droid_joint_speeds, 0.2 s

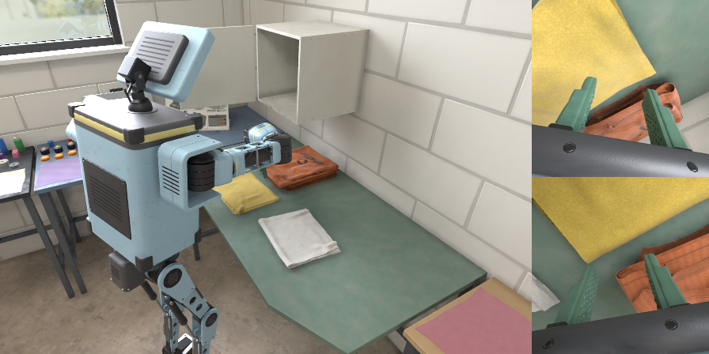R joints 91 12 -100 73 -107 76 -78, 541 -58 128, 19 -8 -98, 60 80 5, 50. L joints 51 42 -65 115 29 -70 0, 477 152 111, 57 -18 -80, 78 43 45, 50. Torso joints 512. Base. Camera -531 -928 950, 67 53 -52, 62 -79 -1

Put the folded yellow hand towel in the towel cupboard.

[0.03, 0.01, 0.01, 0.03, 0.00, 0.01, 0.02, 0.55, -0.02, -0.34, 0.14, 0.03, 0.23, -0.67, 1.01, 0.54, -0.005, 0.000, 0.000, 0.00]
